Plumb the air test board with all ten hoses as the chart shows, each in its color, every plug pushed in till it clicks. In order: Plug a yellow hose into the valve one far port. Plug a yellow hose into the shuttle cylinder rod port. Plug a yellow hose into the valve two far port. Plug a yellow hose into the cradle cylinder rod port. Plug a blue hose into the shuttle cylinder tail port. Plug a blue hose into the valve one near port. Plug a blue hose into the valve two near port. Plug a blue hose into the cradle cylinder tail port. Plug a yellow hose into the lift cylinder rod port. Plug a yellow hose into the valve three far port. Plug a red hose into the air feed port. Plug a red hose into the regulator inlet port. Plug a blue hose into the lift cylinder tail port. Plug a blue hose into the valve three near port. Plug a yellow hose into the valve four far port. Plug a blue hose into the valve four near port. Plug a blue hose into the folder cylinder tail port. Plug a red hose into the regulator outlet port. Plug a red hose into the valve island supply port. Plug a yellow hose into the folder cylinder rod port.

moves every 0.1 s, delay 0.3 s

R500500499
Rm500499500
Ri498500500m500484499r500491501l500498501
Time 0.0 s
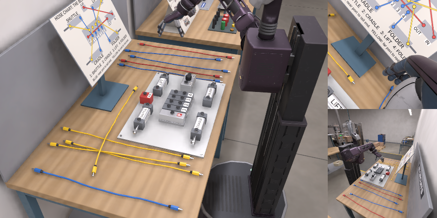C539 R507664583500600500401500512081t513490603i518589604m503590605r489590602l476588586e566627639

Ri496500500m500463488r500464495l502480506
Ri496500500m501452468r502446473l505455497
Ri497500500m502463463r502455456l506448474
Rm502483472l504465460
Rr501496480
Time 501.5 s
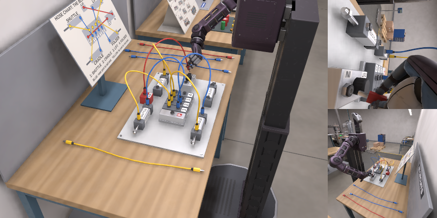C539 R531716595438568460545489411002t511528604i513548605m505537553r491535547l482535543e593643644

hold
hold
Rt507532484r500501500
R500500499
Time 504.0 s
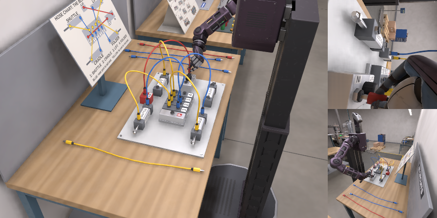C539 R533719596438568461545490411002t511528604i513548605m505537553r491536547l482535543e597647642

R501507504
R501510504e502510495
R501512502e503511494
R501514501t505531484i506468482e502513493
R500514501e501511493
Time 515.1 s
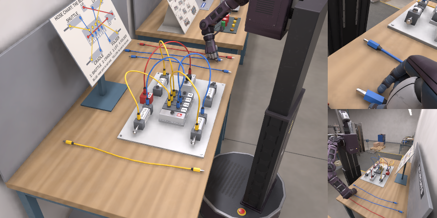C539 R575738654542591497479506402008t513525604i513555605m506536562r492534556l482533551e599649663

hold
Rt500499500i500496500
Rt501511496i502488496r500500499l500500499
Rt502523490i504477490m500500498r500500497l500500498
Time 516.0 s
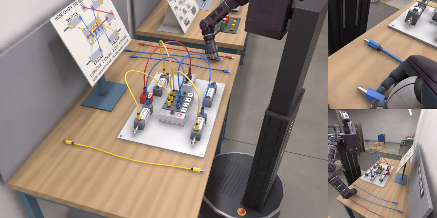C539 R576739654542591497479506402001t513530604i513550604m506536560r492534553l482533549e599649663

hold
Rm500500497r500500498l500500498
hold
hold
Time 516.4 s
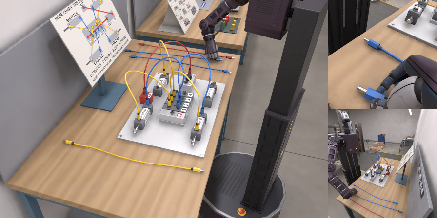C539 R576739654542591497479506402001t513530604i514551605m506536556r492534551l482533546e599649663

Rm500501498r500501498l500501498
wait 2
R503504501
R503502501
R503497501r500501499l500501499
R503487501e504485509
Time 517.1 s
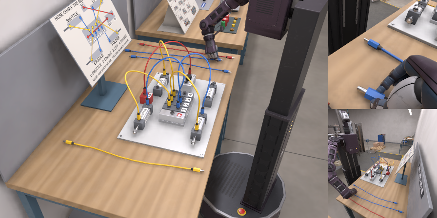C539 R576739654542591497479506402001t513530604i514551605m506537553r492534548l482534544e599649663

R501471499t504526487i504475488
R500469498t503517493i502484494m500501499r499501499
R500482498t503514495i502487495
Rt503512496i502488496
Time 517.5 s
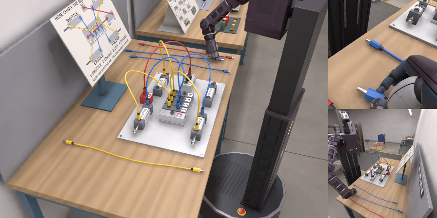C539 R577735655542591498480507402000t513531604i514550605m506537553r492535547l482535543e601644666

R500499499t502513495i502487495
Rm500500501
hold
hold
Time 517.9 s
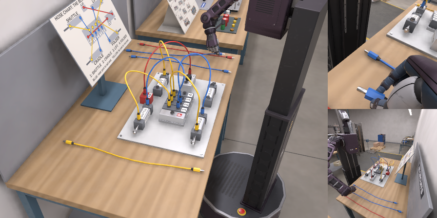C539 R577729655542591498480507402002t513530604i514551605m506538552r491536546l482535543e603640668

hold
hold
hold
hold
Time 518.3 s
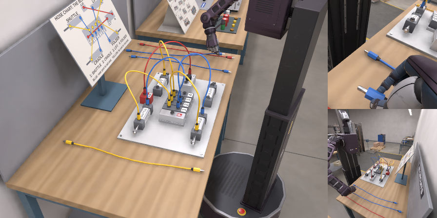C539 R577729655543590498480507402002t513530604i513551605m506538553r491536546l482535543e603640668

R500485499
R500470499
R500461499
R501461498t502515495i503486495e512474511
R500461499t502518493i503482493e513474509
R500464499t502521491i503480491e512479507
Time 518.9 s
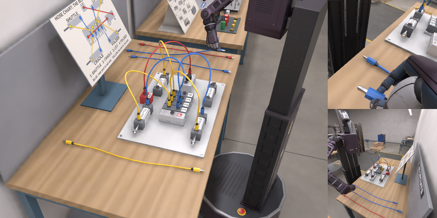C539 R576719655542591498480507402002t513530604i513551605m506538553r491536546l482535543e607634672

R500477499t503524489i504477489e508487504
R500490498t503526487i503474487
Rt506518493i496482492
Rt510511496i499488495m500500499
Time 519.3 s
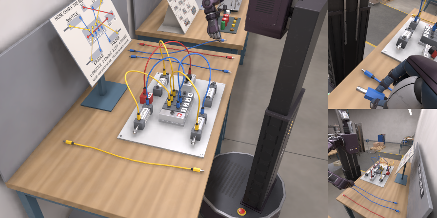C539 R576706655542591498480508402000t511532603i521550605m506538553r491536546l482535543e612625674

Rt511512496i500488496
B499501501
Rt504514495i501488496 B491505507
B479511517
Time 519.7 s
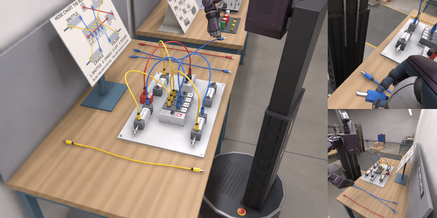C539 R576705655543590498480507402002t513530604i514551605m506538552r491536546l482535543e612625675

Rt499513495m500500501 B466517528
R503497494 B457522536
B450526542
B446528545
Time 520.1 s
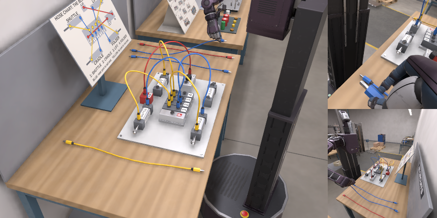C539 R576706646543590499484507401002t517531604i513552605m506538552r491536546l482535543e611625667

Rt499512495i502487495 B447527544
B451525541
B458521535
B469516526
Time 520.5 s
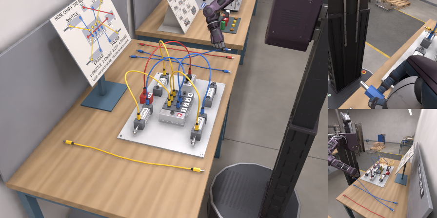C539 R578705618542590505497507400002t516531604i513552605m506538553r491536546l482535543e609625644

B482510515
hold
Rt499513496
hold
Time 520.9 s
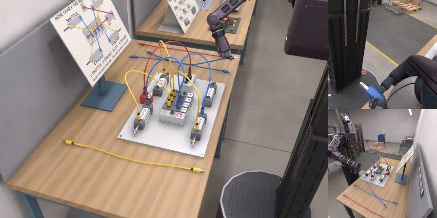C539 R582705601541591509505508400002t515530604i513551605m506538553r491536546l482535543e610625630

hold
hold
hold
hold
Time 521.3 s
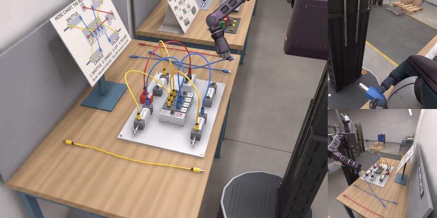C539 R581706602542590508505507400002t514530604i513551605m506538553r491536546l482535543e610625630

R500500500
hold
hold
hold
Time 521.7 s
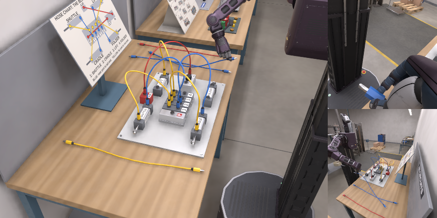C539 R581706601542590509505507400002t514530604i513551605m506538553r491536546l482535543e610625630

hold
hold
hold
hold
hold
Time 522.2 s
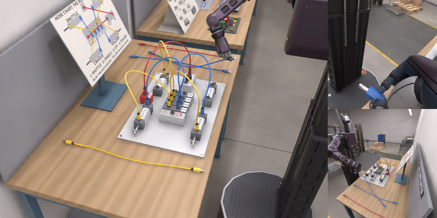C539 R581706601542590509505507400002t514530604i513551605m506538553r491536546l482535543e610625630

hold
R504502510t499514495
R507504523
R512507535
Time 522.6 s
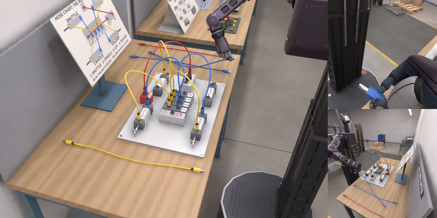C539 R581706602542590509505507400002t513530604i513551605m506538553r491536546l482535543e610625630

R518507542
R528507547t502513495e520499506
R538505547501500501500
R550500540501501502500t503513495
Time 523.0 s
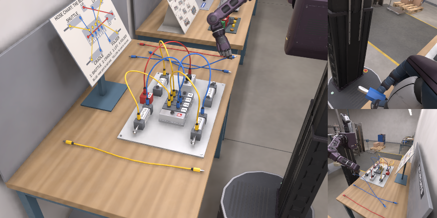C539 R585708612542590508505507400002t511530604i513551605m506538553r491536546l482535543e615626631

R559495528501502503500i502487496
R563488511501503505500t503513495
R564482497501503505500
R561476485501503505500t503513495
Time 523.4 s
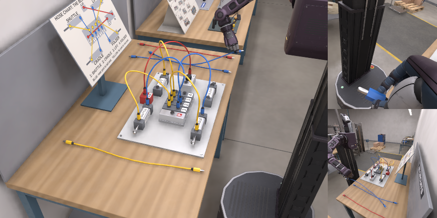C539 R601709630540591508504507400002t511530604i513551605m506538553r491536546l482535543e630624635

R558472476501504506500t503516494i503484494
R550466469501505507500t503519492i503481492
R540460465501506508500t503522490i504478490e570472470
R521452465501507510500t504525488i505475488e554465470
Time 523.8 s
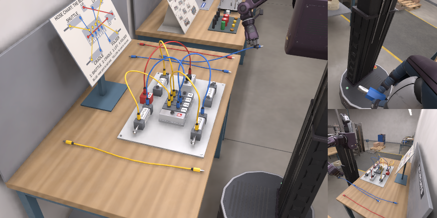C539 R627702628533594508499509400002t512530604i513552605m506538553r491536546l482535543e661614633

R500447467501508512500t505527486i506473486e539464472
R476448471501508512500t505528485i506472485
R459455476501508512500
R447463480501507512500
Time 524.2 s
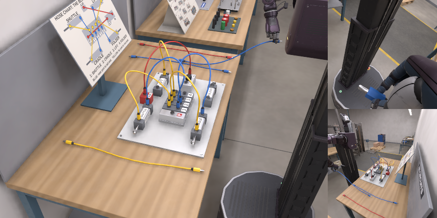C539 R640685615521597509489511401001t512531604i513551605m506538553r491536546l482535543e684601621

R441471482501507511500
R437478482500507511500
R435483482500507511500
R433487482501507511500
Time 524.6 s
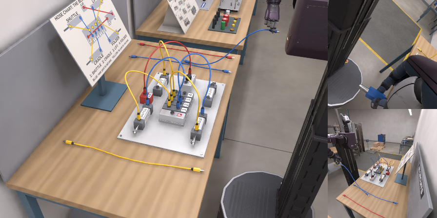C539 R623668606505599510477511403001t513531603i513551605m506538553r491536546l482535543e684601621

R431491482501506511500
R431496482501506511500
R432500482501507512500
R432505481501507512500
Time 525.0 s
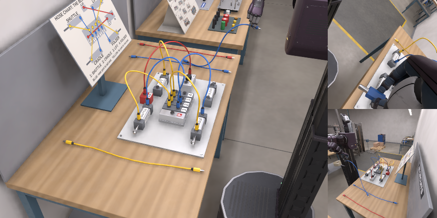C539 R598661600492599513467509406001t512531603i513551605m506538553r491536546l482535543e667607631

R434511481501507512500
R435518481501507513500e445519501
R438525481502508513500e449521497
R443532481502508514500
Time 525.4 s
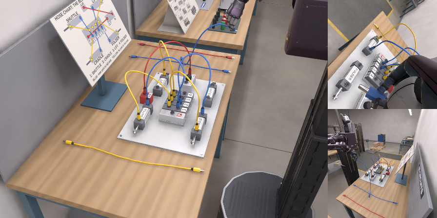C539 R571662594479596516458505410001t513531603i513551605m506538553r491536546l482535543e645616636

R448540479502508515500
R454547479503508516500
R459551478503508517500
R463553475503508517500
